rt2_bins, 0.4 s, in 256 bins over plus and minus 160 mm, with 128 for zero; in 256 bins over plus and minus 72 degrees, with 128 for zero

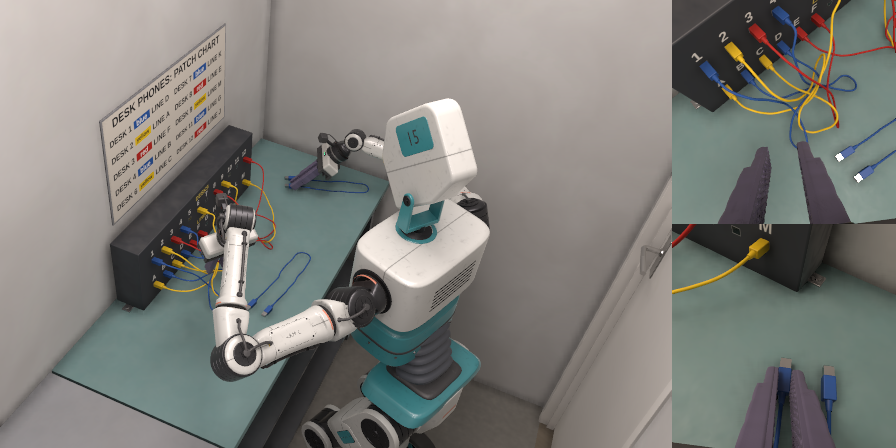R 670 -209 23, 47 49 -73, 72 -69 -1, 13. L 396 347 213, 40 -9 -91, -20 -98 0, 28. Camera -560 1135 1472, 46 -59 -66, -72 -68 12

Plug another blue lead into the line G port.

0 119 156 188 128 128 124 255 128 128 128 128 128 128 199
